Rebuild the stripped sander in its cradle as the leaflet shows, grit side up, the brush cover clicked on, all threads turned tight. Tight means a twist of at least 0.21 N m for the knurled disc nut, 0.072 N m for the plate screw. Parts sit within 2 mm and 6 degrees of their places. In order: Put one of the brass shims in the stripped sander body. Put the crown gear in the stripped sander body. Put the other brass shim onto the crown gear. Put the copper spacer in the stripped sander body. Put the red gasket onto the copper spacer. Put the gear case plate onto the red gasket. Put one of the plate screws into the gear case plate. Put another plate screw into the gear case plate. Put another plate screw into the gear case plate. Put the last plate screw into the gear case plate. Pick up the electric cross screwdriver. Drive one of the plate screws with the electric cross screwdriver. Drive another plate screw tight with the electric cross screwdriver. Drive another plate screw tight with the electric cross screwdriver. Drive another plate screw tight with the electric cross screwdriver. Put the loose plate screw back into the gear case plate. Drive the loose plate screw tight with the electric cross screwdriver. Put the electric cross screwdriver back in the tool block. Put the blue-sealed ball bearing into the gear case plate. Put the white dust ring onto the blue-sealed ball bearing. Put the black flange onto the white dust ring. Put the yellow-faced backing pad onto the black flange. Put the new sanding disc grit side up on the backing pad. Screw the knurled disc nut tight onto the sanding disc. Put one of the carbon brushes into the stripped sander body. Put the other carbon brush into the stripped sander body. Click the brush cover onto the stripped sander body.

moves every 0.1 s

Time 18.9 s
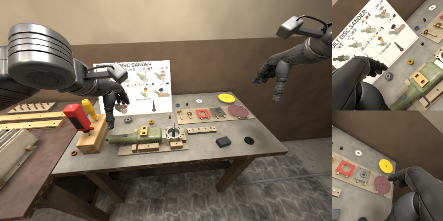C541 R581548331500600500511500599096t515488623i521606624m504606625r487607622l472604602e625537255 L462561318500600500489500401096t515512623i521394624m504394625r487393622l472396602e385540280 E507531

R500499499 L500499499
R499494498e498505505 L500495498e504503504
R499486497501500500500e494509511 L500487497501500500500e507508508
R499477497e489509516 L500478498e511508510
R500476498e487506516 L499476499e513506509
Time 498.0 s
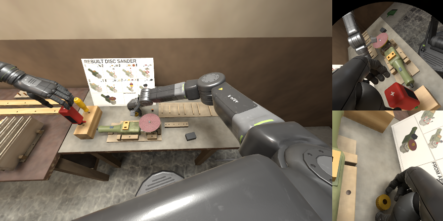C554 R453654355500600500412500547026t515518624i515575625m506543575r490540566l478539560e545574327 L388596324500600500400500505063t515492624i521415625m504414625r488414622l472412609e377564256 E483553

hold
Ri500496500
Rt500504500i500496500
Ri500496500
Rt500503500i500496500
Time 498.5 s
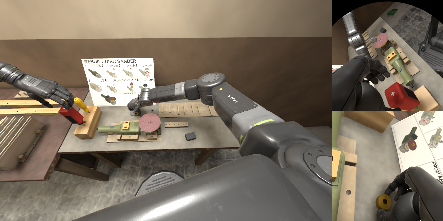C554 R453654355500600500412500547016t515525624i516568625m506543575r490540566l478539560e545574327 L388595324500600500400500505063t515492624i521415625m504414625r488414622l472412609e377564256 E483553

Rt500504500i500496500
Rt500499500i500496500
Rt500503499i500497499m500500499
R501499500t500507498i500494498m500500497r500500497l501501498
hold
Rt500507499m500500497r500500497l501500497
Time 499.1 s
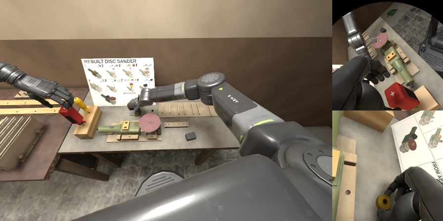C554 R453655355500600500412500547014t515526624i515567625m506543572r491540564l479539558e544574326 L388596324500600500400500505063t515492624i521415625m504414625r488414622l472412609e377564256 E483553

Ri501494499m500500497r500500497l500500497
Rm500500497
Rm500500497r500500497l500500498
R501498499m500500497l500501498
R501495499
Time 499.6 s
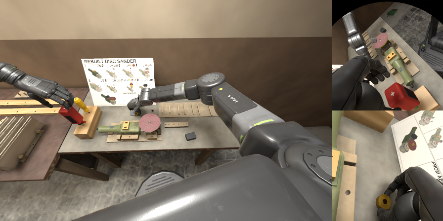C554 R453654355500600500412500547014t515526624i515567625m506544568r491540560l479540554e544574327 L388595324500600500400500505063t515492624i521415625m504414625r488414622l472412609e377564256 E483553

R502489499m500500497r499501498l500501498
R505476496500498500500
R508464492500495500500
R513453485500490500500m500501499r500502499l500501499e523469509
R519448480500486500500e529465508
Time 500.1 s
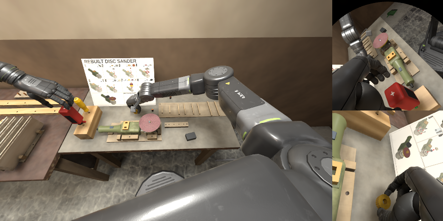C554 R455643352500600501409500542014t515526624i515567625m506544564r490541558l478541552e550567329 L389595324500600500400500505063t515492624i521415625m504414625r488414622l472412609e378564256 E483553

R523446475500484500500e532463506
R524446473500483500500
R526449469500482500500
R530455466499481500500
R535469461499481499500
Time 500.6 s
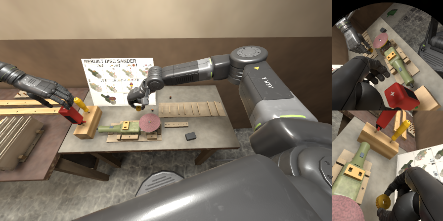C554 R465621341499600502402499518014t515526624i515567625m506545564r490542557l478542552e567552330 L388595324500600500400500505063t515492624i521415625m504414625r488414622l472412609e377564256 E483553

R538482458499482499500e538490492
R534495462499487499500e532496492
R526503471499493500500e523500493
R514505483499497500500e513502496
Re503500499
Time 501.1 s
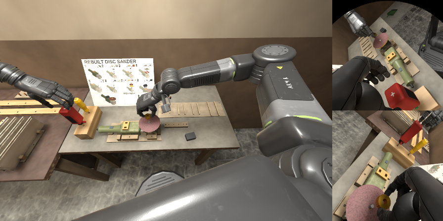C554 R479616325499600501400499497014t515526624i515567625m506545564r490542557l478542552e580550327 L388596324500600500400500505063t515492624i521415625m504414625r488414622l472412609e377564256 E483553

R501500498
hold
hold
R502506499
R502514499
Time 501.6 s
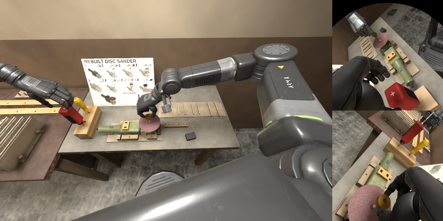C554 R480616325500600500400500497014t515526624i515567625m506545564r490542557l478542552e580549327 L388595324500600500400500505063t515492624i521415625m504414625r488414622l472412609e377564256 E483553

R502520500
R501518500
R501514500
R501510499
R501505499
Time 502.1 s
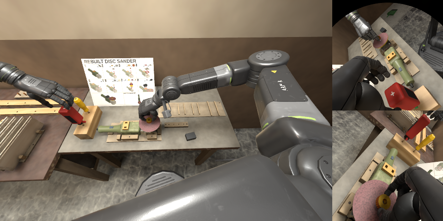C554 R480624325500600500400500497014t515526624i515567625m506545564r490542557l478542552e579554327 L388595324500600500400500505063t515492624i521415625m504414625r488414622l472412609e377564256 E483553

hold
hold
hold
R501500499
R502501499500502500500
R502501499500514500500e504514497
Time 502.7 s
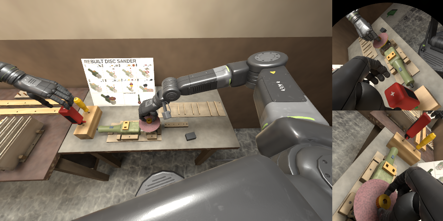C554 R480625325500600500400500498014t515527624i515567625m506545564r490542557l478542552e579555327 L388595324500600500400500505063t515492624i521415625m504414625r488414622l472412609e377564256 E483553

R502501498500528500500e508531493
R502501499500539500500
R502500500501546500500
R501500500501550500500
R501500500501553500500
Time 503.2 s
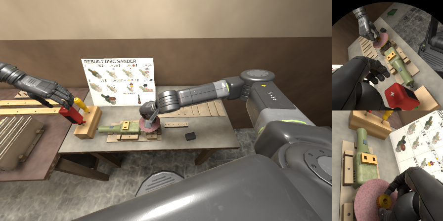C554 R480626325500600500421500561014t514527624i515568625m506545564r490542557l478542552e579568325 L388596324500600500400500505063t515492624i521415625m504414625r488414622l472412609e377564256 E483553

R501500500500553500500
R501500499500553500500e455522503
R501500499501552500500e450517503
R501500499501552499500
R502500499500552499500t503506499e448508499
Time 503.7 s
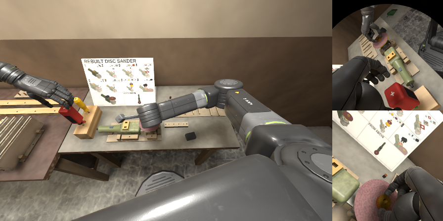C554 R480625325499600500494500600014t514526624i516567625m506545564r490542557l478542552e560579325 L388595324500600500400500505063t515492624i521415625m504414625r488414622l472412609e377564256 E483553

R501500498499552499500e448487504
R501500499500551499500e448460510
R501500499500551499500e450453508
R502499499501544499500e461461504
R502499499500526499500
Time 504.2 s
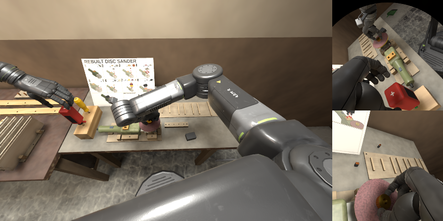C554 R480626325500600501565500576014t515527624i515567625m506545564r490542557l478542552e538566328 L388596324500600500400500505063t515492624i521415625m504414625r488414622l472412609e378564256 E483553

R502499500500510499500
hold
hold
R501500499t501505499i500495499
Rt500502500i500498500
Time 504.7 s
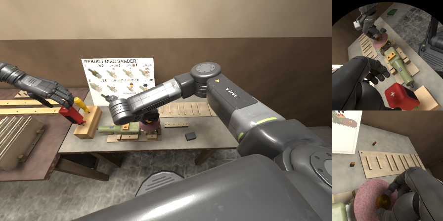C554 R480626325501600500568499573014t515526624i515567625m506545564r490542557l478542552e536564328 L389595324500600500400500505063t515492624i521415625m504414625r488414622l472412609e378564256 E483553

Rt500499500i500501500
Ri500501500
Rt500498500i500502500
Rt500498500i500502500
Rt500497500i500503500
Rm500499503r500499502l500499502
Rm500500506r500498504l500498503
Ri500501500m500499507r500497504l500499502
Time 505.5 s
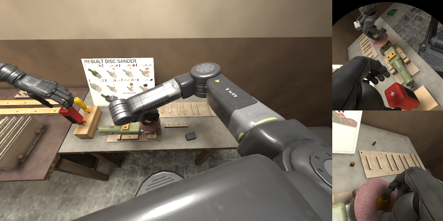C554 R480626324501600500568499573021t515522624i515572625m506544568r490541560l478540554e536565328 L388595324500600500400500505063t515492624i521415625m504414625r488414622l472412609e378564256 E483553

R501498500m500500506r500499506l501498503
R501493500m500499503l501498503e499493501
R501488499m500500502e499488502
R501489499m500500502r500500502l500500502e499489502
Rr500500501e500495501
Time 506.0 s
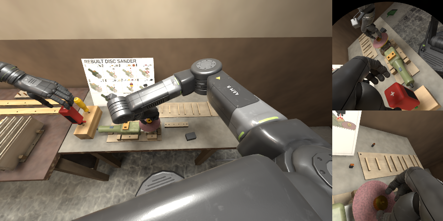C554 R480623324501600500568499573021t515522624i515572625m506543574r490540566l479538558e536561328 L388595324500600500400500505063t515492624i521415625m504414625r488414622l472412609e378564256 E483553

hold
Rl500501501
hold
Rt500499500i500501500
Rt500493501i501509501m499502507
Rt500481501i501520501m498511531
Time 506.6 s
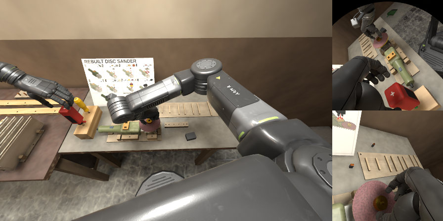C554 R480623324501600500568499573024t515520625i516575626m506543576r490540566l478539559e536561328 L388596324500600500400500505063t515492624i521415625m504414625r488414622l472412609e378564256 E483553

Rt500473500i504526500m498540548
Rt500475498i505522498m500552540
Rt500484497i507513497m502548517
Rm502527502
Rm501512499
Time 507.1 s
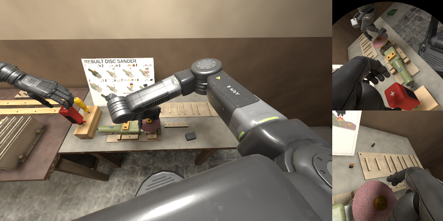C554 R480623324501600500568499573096t515488623i523602625m506603626r490540566l478539559e536561328 L388596324500600500400500505063t515492624i521415625m504414625r488414622l472412609e378564256 E483553

hold
Rm500502500
Rt500507502i501500500m500498500
Rt500512502i500495500m500492500
Rt500515501i500491500m500488500
Rt500511500i500494499m500488500
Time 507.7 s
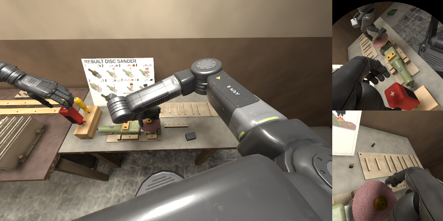C554 R480623324501600500568499573077t515502625i523593627m506596625r490540566l478539559e536561328 L388596324500600500400500505063t515492624i521415625m504414625r488414622l472412609e378564256 E483553

Rt500509499i500497498m500488500
Rt500510500i500494499m500488500
Rt500513500i500490500m500488500
Rt500512500i500489500m500488500
Rt500509500i500489500m500488500
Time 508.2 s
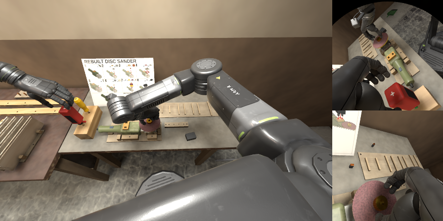C554 R480623324501600500568499573045t515518625i523581626m506577625r490540566l478539559e536561328 L388596324500600500400500505063t515492624i521415625m504414625r488414622l472412609e378564256 E483553

Rt500503500i500489500m500495500
Rt500502500i500495500m500496500
Rt500503500i500495500
Rt500506499i500497499m500495499
Rt500501500i500497500m500499500
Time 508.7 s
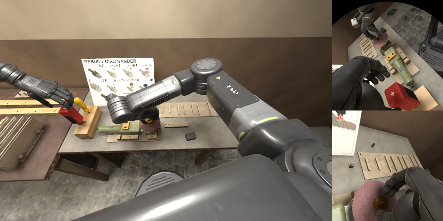C554 R480623324501600500568499573030t515524624i523571625m506569625r490540566l478539559e536561328 L388596324500600500400500505063t515492624i521415625m504414625r488414622l472412609e378564256 E483553

R501499499500498500500t500501500i500499500
R501499500500482500500t500499500e505479504
R501499500500462501500e517469507
R502499500500448501500
R502499499499444500500e535474506
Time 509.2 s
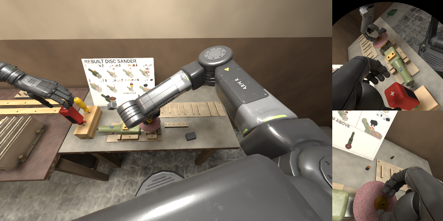C554 R480623325500600500526500597032t515523624i523570626m506570625r490540566l478539559e541553330 L389596324500600500400500505063t515492624i521415625m504414625r488414622l472412609e378564256 E483553

R502499499500444500500e541481504
R501498499500444500500
R501499499500445500500
R501499500500444500500
R501499500500443501500e546481494 Le500500500
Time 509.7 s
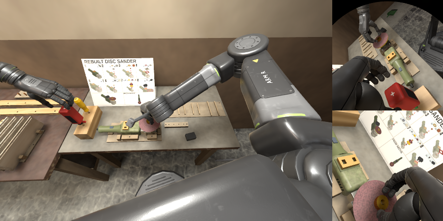C554 R480623324501600500440500580032t515523624i523570626m506570625r490540566l478539559e561545331 L388596324500600500400500505063t515492624i521415625m504414625r488414622l472412609e377565256 E483553

R501499499499444501500
R501499499499447501500e518467493
R501499499499450501500
R500498500499458501500
R499498500499469501500
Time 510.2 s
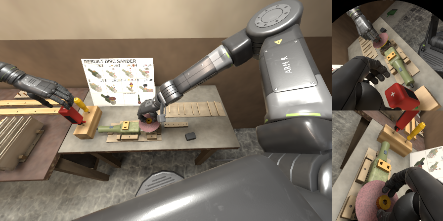C554 R480623323501600500401501511032t515523624i523570626m506570625r490540566l478539559e566528327 L388595324500600500400500505063t515492624i521415625m504414625r488414622l472412609e377564256 E483553

R500498502500481501500e456454488
R500498502501490501500
Re489491497
hold
hold
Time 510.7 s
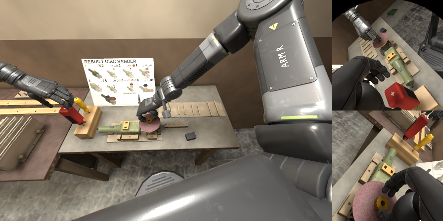C554 R480623325500600501400500498032t515523624i523570626m506570625r490540566l478539559e555516324 L388596324500600500400500505063t515492624i521415625m504414625r488414622l472412609e377564256 E483553

hold
hold
hold
hold
hold
R502500498
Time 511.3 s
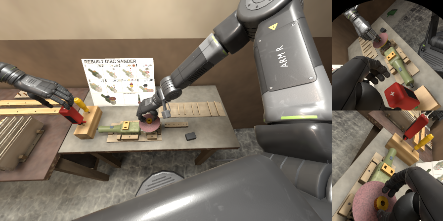C554 R480623324500600501400500499032t515523624i523570626m506570625r490540566l478539559e555516325 L388596324500600500400500505063t515492624i521415625m504414625r488414622l472412609e377564256 E483553

hold
hold
hold
hold
Re508509503
Re519520506
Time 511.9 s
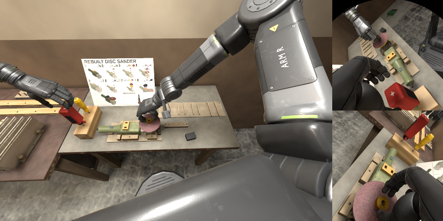C554 R480623324500600500400500499032t515523624i523570626m506570625r490540566l478539559e557518325 L388596324500600500400500505063t515492624i521415625m504414625r488414622l472412609e377564256 E483553

Re529531508
R502500499e530535507
Re529537505
Re526538503
Re523540502
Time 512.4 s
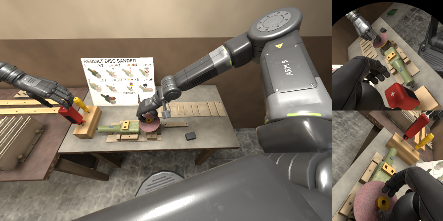C554 R480622324500600501400500499032t515523624i523570626m506570625r490540566l478539559e570533328 L388595323500600500400500505063t515492624i521415625m504414625r488414622l472412609e377564256 E483553

Re522541500 Le500495500
Re518538498
Le501504501
hold
hold
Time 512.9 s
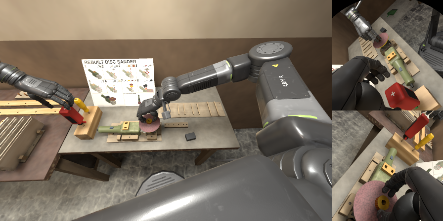C554 R480624324500600500400500499032t515523624i523570626m506570625r490540566l478539559e577548328 L388596324500600500400500505063t515492624i521415625m504414625r488414622l472412609e377565256 E483553

R500497499
hold
hold
hold
hold
R501500499500491500500
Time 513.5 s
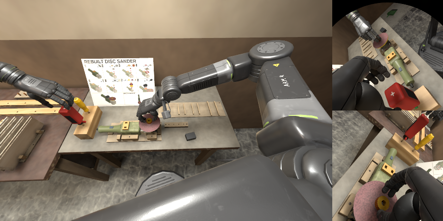C554 R480623324500600500400500498032t515523624i523570626m506570625r490540566l478539559e577548328 L388596324500600500400500505063t515492624i521415625m504414625r488414622l472412609e377565256 E483553

R501500499500479500500
R501500500500470500500e495520501
R500500500499465500500e494537500
R501502499499456500500
R501502499500447500500
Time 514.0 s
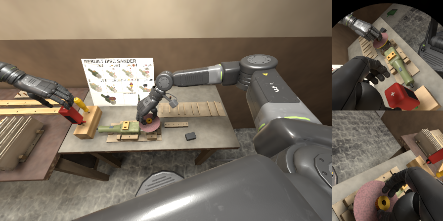C554 R480624324501600500416500445032t515523624i523570626m506570625r490540566l478539559e574558328 L388595324500600500400500505063t515492624i521415625m504414625r488414622l472412609e377564256 E483553

R501502499500442501500
R500501499500441501500
R501502500500440500500e444504504
R501501500501445500500
R501501500501463499500
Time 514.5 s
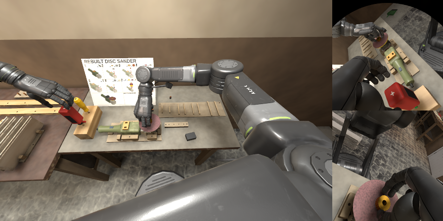C554 R480625324499600499493499400032t515523624i523570626m506570625r490540566l478539559e553563330 L388596324500600500400500505063t515492624i521415625m504414625r488414622l472412609e378564256 E483553

hold
R502499500501496499500
hold
R502499500i500499500m500499500
Rt500505500i500495500m500495500
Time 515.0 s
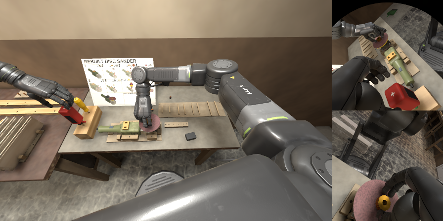C554 R480625324500600500500500400031t515523624i523570626m506570625r490540566l478539559e548563330 L388595324500600500400500505063t515492624i521415625m504414625r488414622l472412609e377564256 E483553

R502500500i500495500
R502499500t500499500i500494500m500495500
R502499500t500498500i500494500m500495500
R502499500500513500500i500494500m500495500
R502500500500534500500t501505499i500498499m500498499e531501500
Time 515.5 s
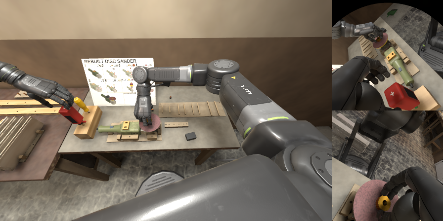C554 R480625324500600500491500400024t515523624i524562626m506563626r490540566l478539559e550563330 L388595324500600500400500505063t515492624i521415625m504414625r488414622l472412609e378564256 E483553

R502500501500551501500t501513498i499495498m500496498r500501498l501500499
R501500501500558501500t502520495i498492497m500492496r500500497l501500497e552496497
R501499500500558501500t502518495i498490497m500489495r500500497
R501499500500557500500t502518495i498489496m499487495r500500497l501500497
R501499500500552500500r500500497e534481495
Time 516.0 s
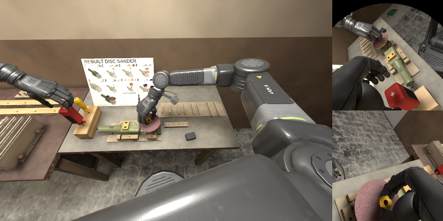C554 R480625324501600500416501445020t515527624i523562625m506564625r490540562l479539556e571561328 L388595324500600500400500505063t515492624i521415625m504414625r488414622l472412609e377564256 E483553

R501499501500545501500r500500497l500500498
R502499501501538501500m500488495r500500497l500500498e515476498
R502499501500535501500e508476499
R502499500500534500500t501518495r500501497l500501498
R502499499500533500500
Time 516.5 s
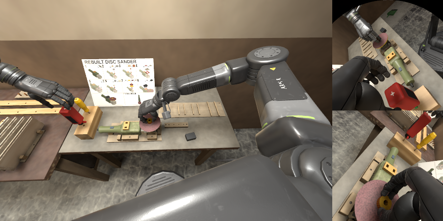C554 R480626325500600499400500497020t515527624i523562625m506563625r491540558l479540553e578551328 L388596324500600500400500505063t515492624i521415625m504414625r488414622l472412609e377565256 E483553

R502499499500534500500
R502499500500538500500i499490497r499501499l500501499
R502499500501545500500
R502499500501552500500e482530502
R502499500501556500500r500502499
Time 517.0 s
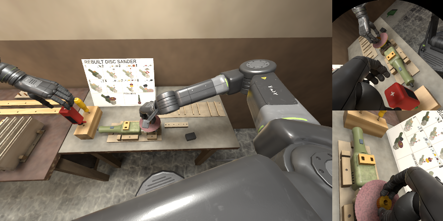C554 R480626325500600499419501559020t514527624i524561625m506564625r490542557l478541551e576561327 L388596324500600500400500505063t515492624i521415625m504414625r488414622l472412609e377565256 E483553

R502499500501558500500e457525505
R502499499501558500500
R502499499501558500500e446523500
R502499498500559500500e444515499
R502499498500549499500e452501500
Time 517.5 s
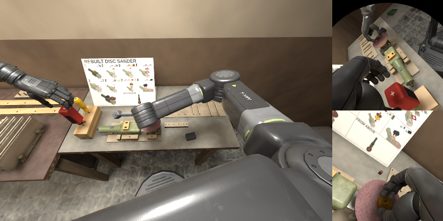C554 R480625325499600499501501600020t515527624i524561625m506564625r490543556l478541551e555571328 L388595324500600500400500505063t515492624i521415625m504414625r488414622l472412609e378564256 E483553

R502499498500528499500
R502499499500511499500
Rt502516496i498492498m500489496l500501500
Rt502518495i498491497
Rt501515496i498492498m499490496
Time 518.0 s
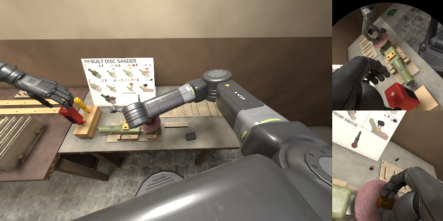C554 R480625325500600500526500596020t515527624i524561625m507564626r490543556l478542551e548571328 L389595324500600500400500505063t515492624i521415625m504414625r488414622l472412609e378564256 E483553

Rt500506499i499497499m499496499l500499500
Rt499500500i500500499m499500500
R502499498t500499500i500501500m500501500
Rt500498500i500502500m500502500
Rt500498500i500502500m500502500
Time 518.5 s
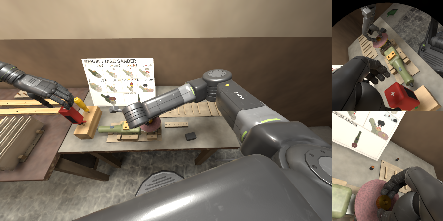C554 R480625325500600500526500597025t515525624i524564626m506566626r490543556l478541551e548571328 L388595324500600500400500505063t515492624i521415625m504414625r488414622l472412609e378564256 E483553

Rt500496499i500505499m500505499r500499501l501500501
R501499499t500498500i500507500r500498503l501499504
Ri499506500r500497504l501499503
Rt500501500i499502500r500499506l501499505
R501499500501498500500t500501500r500499504e499495501
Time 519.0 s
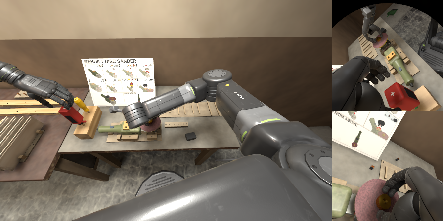C554 R480625325500600499526501597033t515523624i523571625m506571625r490541562l479540556e547571328 L388595324500600500400500505063t515492624i521415625m504414625r488414622l472412609e377564256 E483553

R500499500501481500500i500499500l500499504e509477506
R500499500500461500500r500500502l500500502e526467508
R502499499499447500500r500500502l500500502
R503499499499443501500r500500502
R502499499500442501500r500500502
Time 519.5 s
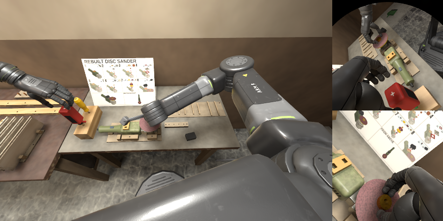C554 R480626325500600499459501591032t515523624i524571625m506571625r490540565l478539559e560560330 L388596324500600500400500505063t515492624i521415625m504414625r488414622l472412609e377564256 E483553

R501498499500441501500
R500498499500442501500e537476494
R500498499500444501500
R501498499500454502500e510466498
R501498500500464502500
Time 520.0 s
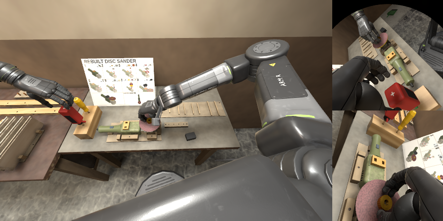C554 R480625324501600500404501528032t515523624i524570625m506571625r490540566l479539560e575547328 L388595324500600500400500505063t515492624i521415625m504414625r488414622l472412609e377564256 E483553

R501498500500472501500
R500498500500475500500
R500498500500476500500e487480501
R500499500500476501500e499503501
R500499500500475501500e508528501
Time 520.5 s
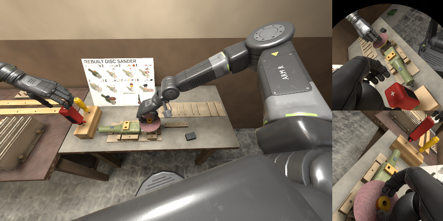C554 R480625325500600500401500488033t515523624i524570625m506571625r490540566l479539560e571538329 L388596324500600500400500505063t515492624i521415625m504414625r488414622l472412609e377564256 E483553

R502500499499474500500e511543500
R502499499500474500500e505542500
R502499499500466500500e496541500
R501501499500455500500
R500498499500446501500
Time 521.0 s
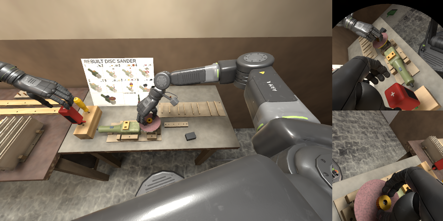C554 R480625325500600500423500436032t515523624i524570625m506571625r490540566l479539560e571556329 L388595324500600500400500505063t515492624i521415625m504414625r488414622l472412609e377565256 E483553

R500499498500443501500
R500499498500442500500e449506504
R501499499500442500500
R501499499500454500500
R501499499501475499500
